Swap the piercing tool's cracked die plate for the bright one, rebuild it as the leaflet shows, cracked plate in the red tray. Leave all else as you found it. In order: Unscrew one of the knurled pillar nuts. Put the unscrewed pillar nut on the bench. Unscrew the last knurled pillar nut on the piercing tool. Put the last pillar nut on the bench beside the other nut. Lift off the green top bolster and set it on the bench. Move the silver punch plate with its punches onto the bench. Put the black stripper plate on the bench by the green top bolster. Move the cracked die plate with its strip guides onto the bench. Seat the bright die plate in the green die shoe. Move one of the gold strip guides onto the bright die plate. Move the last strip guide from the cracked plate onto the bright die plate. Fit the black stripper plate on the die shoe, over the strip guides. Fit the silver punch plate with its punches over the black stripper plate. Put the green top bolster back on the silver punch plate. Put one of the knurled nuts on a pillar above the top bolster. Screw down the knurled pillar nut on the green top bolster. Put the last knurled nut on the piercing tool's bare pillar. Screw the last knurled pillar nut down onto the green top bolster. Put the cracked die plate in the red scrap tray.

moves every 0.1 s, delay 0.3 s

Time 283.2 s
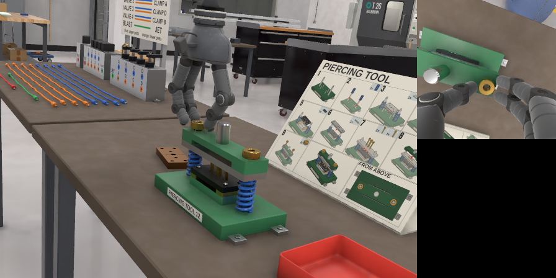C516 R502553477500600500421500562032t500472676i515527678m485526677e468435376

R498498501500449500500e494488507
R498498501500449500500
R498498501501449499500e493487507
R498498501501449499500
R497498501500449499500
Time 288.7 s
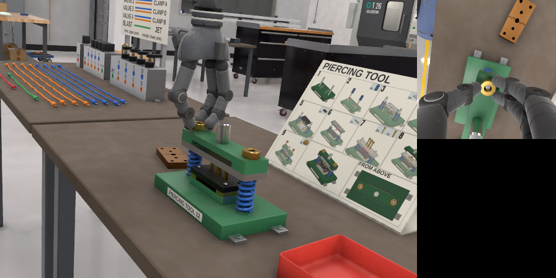C516 R501553476500600500579500562018t500479676i515519678m485521678e473448373

R498497500500456500500i500503500e496489501
R499498500500450500500t500498500i500503500
R500498500500449500500m500501500e496490503
R499499501500449499500t500498501i500502501
R499498501500449499500e495489503
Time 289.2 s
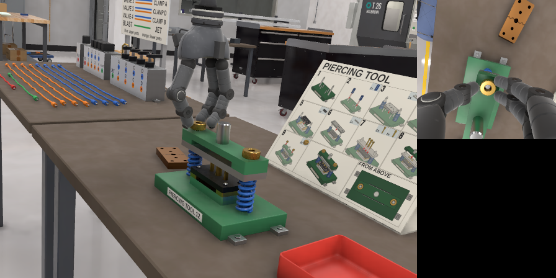C516 R501553476500600500567500574027t500475676i515523678m485525678e471442374

R499498500500449500500
R500498500500449500500i500501500e495489504
R499499501500450500500
R499498502500451499500e499497502
R499499501500454499500
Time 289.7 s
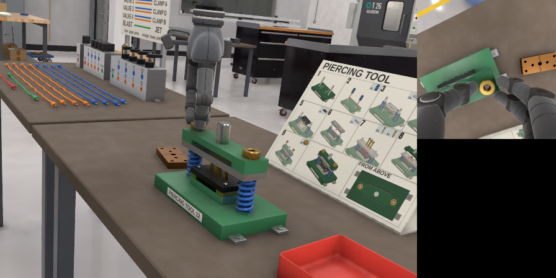C516 R502552476500600500482500598031t500472677i515526678m485526678e469436376

R499499501500453500500e497493503
R499499501500451500500
R498498502500449499500e494488506
R498498502501449499500
R498498501500449500500e493487507
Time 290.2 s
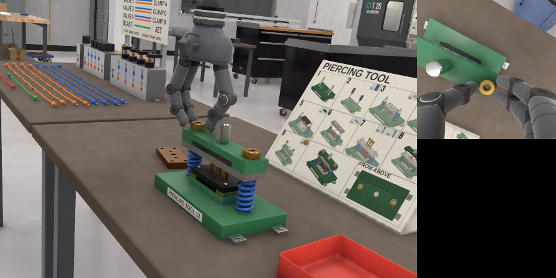C516 R502553476500600500413500550032t500472677i515527678m485526678e467432378

R499499501500449500500
R498498502500449499500e493487509
R498499501500449499500
R498498501501449499500e492486509
R497499501501448500500
